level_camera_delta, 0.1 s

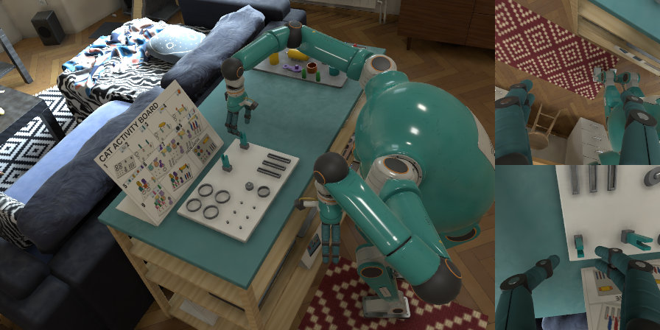R -168 1005 1148, -3 100 -3, -55 -4 -83, 52, tips 0 -35 145, 12 34 146, -12 34 146. L 76 916 613, 0 100 0, 14 0 99, 126, tips 0 75 145, 12 -74 147, -12 -74 147. Base. Camera 1923, -11 72 69, 99 14 0

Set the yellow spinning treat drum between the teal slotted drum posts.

R514490530500500500501t500500500i500501500m500500500 L500500500 B500500500
